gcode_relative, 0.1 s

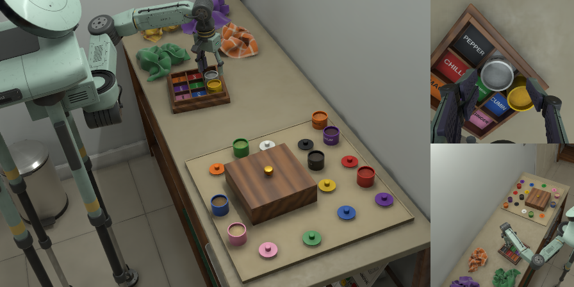R 651 222 98, 0 0 -100, 59 -81 0, 68. Base. Camera 220 -1525 1290, 17 74 -65, 94 -32 -12

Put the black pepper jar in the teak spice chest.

G91 G1 X5.7 Y-20.5 Z7.0
